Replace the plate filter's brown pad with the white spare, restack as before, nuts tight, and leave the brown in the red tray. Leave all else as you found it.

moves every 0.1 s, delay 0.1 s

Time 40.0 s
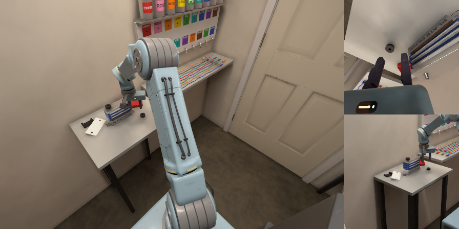C544 R447638405500600500400500506039e489546348

R487490498500553500500
R487490498500553500500
R486489497500554500500
R486489497500554500500
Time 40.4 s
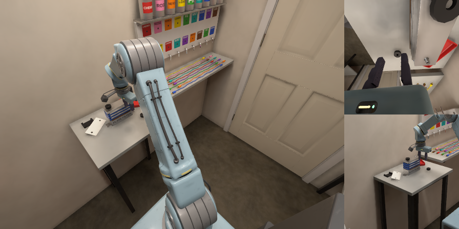C544 R441634403500600500436500577039e481545342

R487489497500554500500
R487490497500553500500e485500491
R486490497500553500500
R487490498500553500500
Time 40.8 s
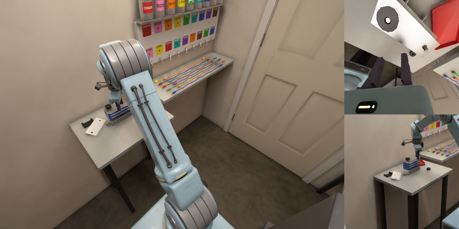C544 R435629402501600500512500599039e473545337

R487490497500553500500
R487490497500554500500
R486491497500554500500
R486493497500554500500
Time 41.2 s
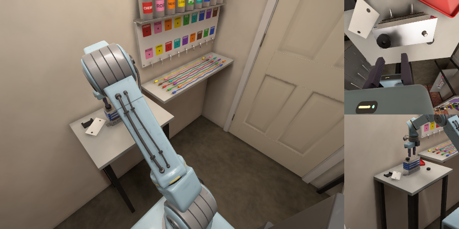C544 R429625401500600500581500558039e464547332

R488497498500549500500
R491507498500537500500e475512489
R494516499500525500500e465520485
R496520499501514500500e468521487
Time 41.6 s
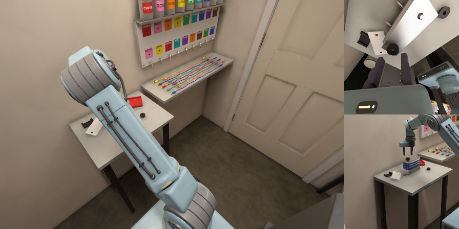C544 R425627400500600499600500504039e453553327

R499522500e477518493
R500516500e486513497
R497507500500500500500e491508498
R497502500
